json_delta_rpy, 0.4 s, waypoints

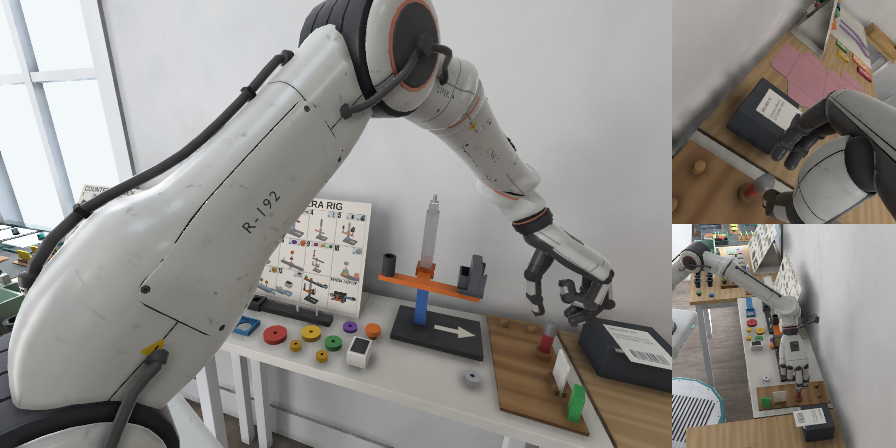R 765 -213 128, 0 0 -100, 35 -94 0, 37, tips 21 38 176, 34 96 179, 9 96 178, -14 57 94, -30 56 84. Camera 74 -211 481, 72 62 -31, 65 -76 1

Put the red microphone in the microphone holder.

{"arm": {"position": {"x": 0.9, "y": 1.1, "z": -37.8}, "rotation": {"roll": -0.1, "pitch": -0.3, "yaw": 0.5}, "thumb": {"thumb_x": 0.1, "thumb_y": 0.1, "thumb_z": 0.0}, "index": {"index_x": 0.2, "index_y": 0.9, "index_z": 0.0}, "ring": {"ring_x": -0.1, "ring_y": -0.6, "ring_z": -0.3}, "little": {"little_x": -0.4, "little_y": 0.0, "little_z": -0.4}}}
